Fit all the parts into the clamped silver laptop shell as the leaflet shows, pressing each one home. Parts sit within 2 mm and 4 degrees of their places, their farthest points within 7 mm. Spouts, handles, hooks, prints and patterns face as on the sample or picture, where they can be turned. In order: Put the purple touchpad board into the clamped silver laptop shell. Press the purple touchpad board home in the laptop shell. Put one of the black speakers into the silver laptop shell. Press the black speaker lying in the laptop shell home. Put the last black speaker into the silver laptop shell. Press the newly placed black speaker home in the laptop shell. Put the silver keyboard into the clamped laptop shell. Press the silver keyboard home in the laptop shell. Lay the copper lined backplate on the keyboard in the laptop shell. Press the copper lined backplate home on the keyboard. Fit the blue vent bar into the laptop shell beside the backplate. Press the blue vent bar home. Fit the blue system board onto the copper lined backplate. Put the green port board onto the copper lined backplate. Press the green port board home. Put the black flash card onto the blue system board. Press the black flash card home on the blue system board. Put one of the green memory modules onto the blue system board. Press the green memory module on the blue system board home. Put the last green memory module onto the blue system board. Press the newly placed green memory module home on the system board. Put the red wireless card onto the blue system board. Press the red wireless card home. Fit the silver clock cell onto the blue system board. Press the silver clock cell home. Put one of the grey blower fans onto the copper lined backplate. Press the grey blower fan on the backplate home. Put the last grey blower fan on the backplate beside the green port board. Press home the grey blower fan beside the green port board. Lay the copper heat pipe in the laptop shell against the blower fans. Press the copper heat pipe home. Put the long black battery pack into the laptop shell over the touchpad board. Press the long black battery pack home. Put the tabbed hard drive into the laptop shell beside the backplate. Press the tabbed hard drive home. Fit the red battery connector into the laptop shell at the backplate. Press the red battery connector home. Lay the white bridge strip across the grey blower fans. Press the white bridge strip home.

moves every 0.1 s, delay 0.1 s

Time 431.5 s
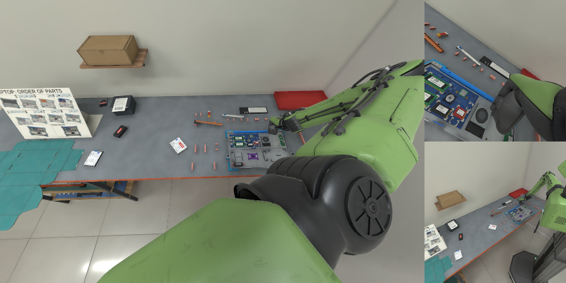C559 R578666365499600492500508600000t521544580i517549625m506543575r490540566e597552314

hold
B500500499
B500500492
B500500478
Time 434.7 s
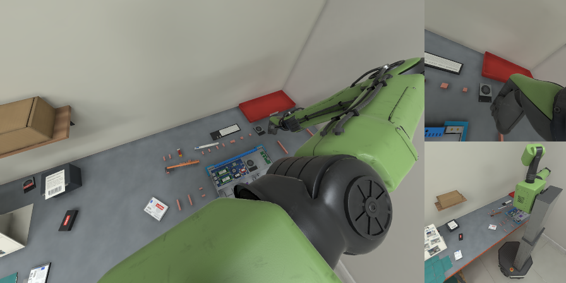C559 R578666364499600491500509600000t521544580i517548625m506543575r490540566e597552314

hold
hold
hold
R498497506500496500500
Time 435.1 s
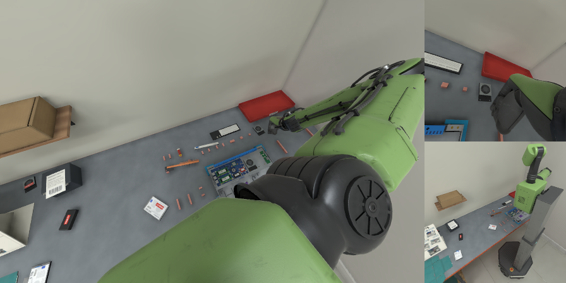C559 R578666365499600492500508600000t521544580i517548625m506543575r490540566e597552315

R496493512500492500500
R494488519501488500500
R492485523501485501500
R492482525502483501500
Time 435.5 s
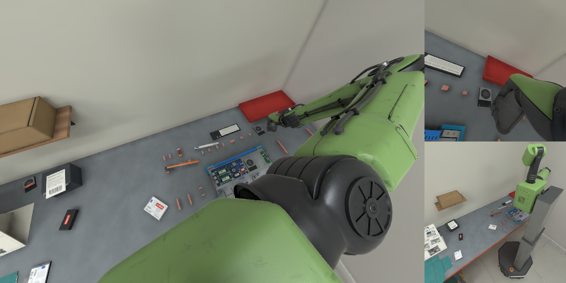C559 R576664369500600492490508599000t521544580i517548625m506543575r490540566e596551316

R492480525502483500500
R493478524502483500500
R493478522502484500500
R494480518503486500500
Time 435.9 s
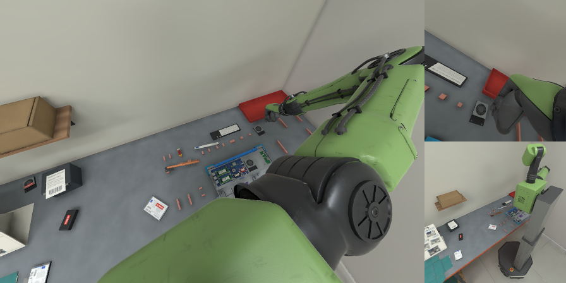C559 R573655381501600495464505593000t521544580i517548625m506543575r490540566e593547319

R496485512502490500500
R498491506501494500500
hold
hold
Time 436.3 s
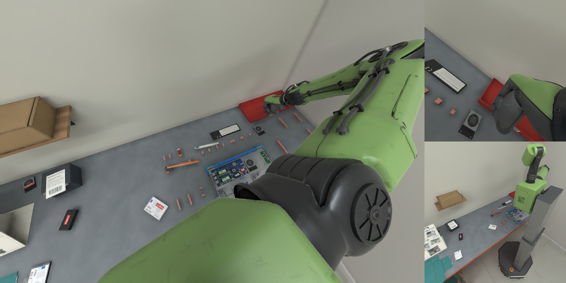C559 R571650385502600497452503588000t521544580i517548625m506543575r490540566e592546319

R500500500
R499500499500500501500
R494501494499499503500
R488502489498498505500
R485502487497497506500
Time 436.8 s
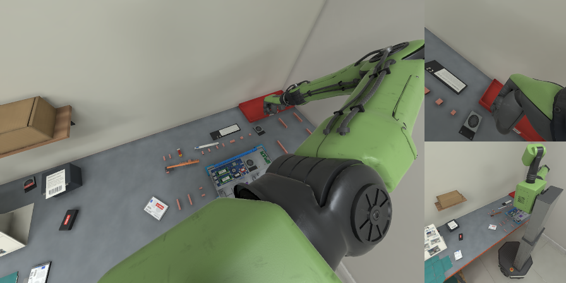C559 R571650384500600497452503588000t521544580i517548625m506543575r490540566e593546319

R485501487497496505500
R490501491498497503500
R496500496
hold
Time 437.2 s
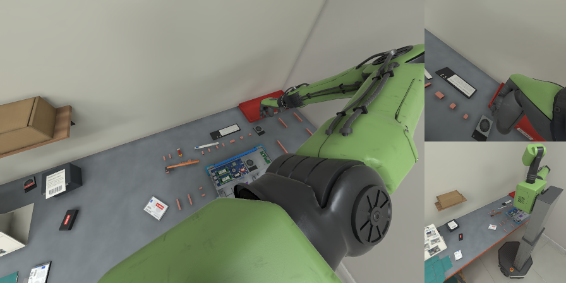C559 R565650379494600493448503585000t521544580i517548625m506543575r490540566e594547318

hold
R500501500
R500506500e500507500
R500514500e500514500
R500522500e500520500
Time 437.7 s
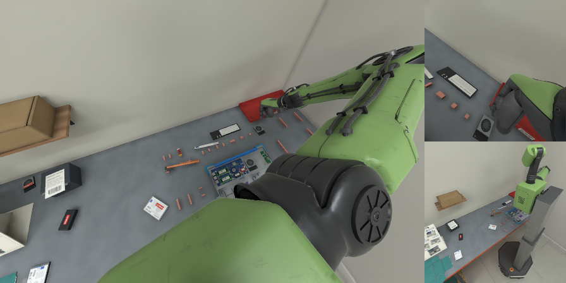C559 R565650379494600493448503585000t521544580i517548625m506543575r490540566e594547318

R500528501e500524500
R500529501e500524500
R499527501e500524500
R499526501e500523500
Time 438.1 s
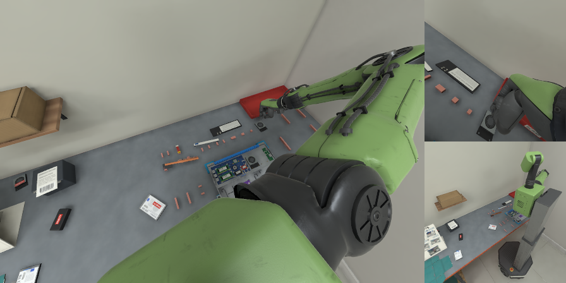C559 R565651379494600493448503585000t521544580i517548625m506543575r490540566e594547317

R499526502e500523500
R499526502e500523500
R499527502e500523500
R500526502e500523500
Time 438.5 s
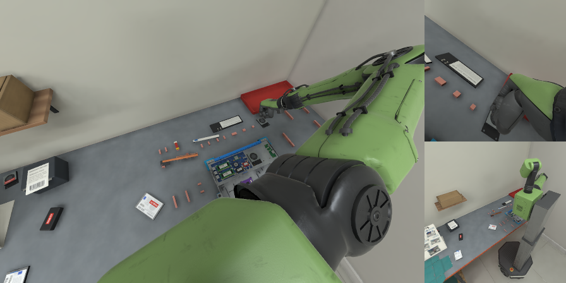C559 R565651379494600493448503585000t521544580i517548625m506543575r490540566e594547317

R500522502e500523500
R500516502e499518501
R499507501
hold
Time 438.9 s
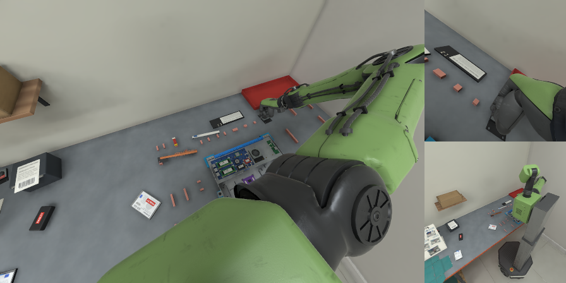C559 R565650379494600493448503585000t521544580i517548625m506543575r490540566e594547317

hold
hold
hold
R500501500
R500504500e500504500
